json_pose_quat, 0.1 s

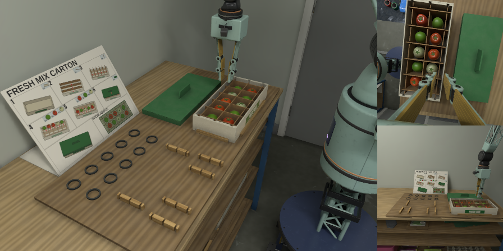R 583 92 131, -1 0 -100, 100 -1 -1, 26. Base. Camera 161 1184 695, 39 -72 -58, -88 -48 1
{"arm": {"position": [0.583, 0.092, 0.131], "rotation": [0.002, -0.709, -0.705, 0.006], "gripper": 0.026}, "base": [0.000, 0.000, 0.000]}

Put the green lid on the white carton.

{"arm": {"position": [0.629, 0.114, 0.130], "rotation": [0.001, -0.709, -0.705, -0.002]}}
